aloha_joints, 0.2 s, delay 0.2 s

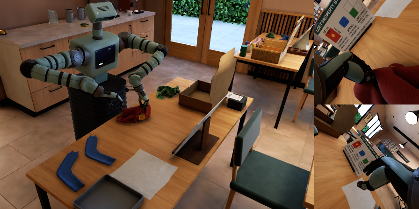R joints 27 99 -32 127 71 -23 36, 461 -294 262, 29 17 -94, 81 47 33, 29, tips 13 19 105, 18 60 106, 4 60 105. L joints 89 29 -101 112 71 -91 142, 409 5 98, -10 1 -99, -99 -1 10, 1, tips 13 -27 104, 18 -41 105, 3 -40 105. Torso joints 253. Base. Camera 1300 -1157 968, -48 72 -50, 82 57 2
[1.559, 0.513, -1.756, 1.954, 1.236, -1.586, 2.480, 0.01, 0.013, -0.027, 0.104, 0.018, -0.041, 0.105, 0.003, -0.040, 0.105, 0.470, 1.735, -0.556, 2.211, 1.236, -0.403, 0.621, 0.36, 0.013, 0.019, 0.105, 0.018, 0.060, 0.106, 0.004, 0.060, 0.105, 0.253, 0.000, 0.000, 0.000]

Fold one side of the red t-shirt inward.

[1.466, 0.493, -1.757, 1.757, 1.147, -1.420, 2.293, 0.00, 0.018, -0.063, 0.085, 0.014, -0.016, 0.090, 0.004, -0.028, 0.098, 0.470, 1.735, -0.556, 2.211, 1.236, -0.402, 0.620, 0.36, 0.013, 0.019, 0.105, 0.018, 0.060, 0.105, 0.004, 0.061, 0.105, 0.253, 0.000, 0.000, 0.000]
